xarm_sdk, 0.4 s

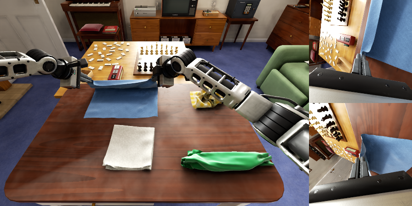R 630 0 910, 56 42 -71, -78 0 -62, 2. L 630 295 902, 61 -21 -76, -78 -1 -62, 2. Base. Head 0 46. Camera 121 0 1278, 70 0 -72, 0 -100 0
right.set_servo_cartesian([630.4, -0.4, 910.2, -138.6, 19.1, -73.7])
right.set_gripper_position(17)
left.set_servo_cartesian([629.8, 294.7, 902.3, -140.9, -9.7, -97.2])
left.set_gripper_position(14)
base.move(0.0, 0.0, 0.0)
head.move(0.0, 45.8)

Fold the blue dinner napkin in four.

right.set_servo_cartesian([591.0, -0.8, 893.7, -141.4, 19.8, -74.7])
right.set_gripper_position(30)
left.set_servo_cartesian([592.8, 294.5, 886.9, -143.4, -10.0, -97.1])
left.set_gripper_position(29)
base.move(-0.1, 0.0, 0.0)
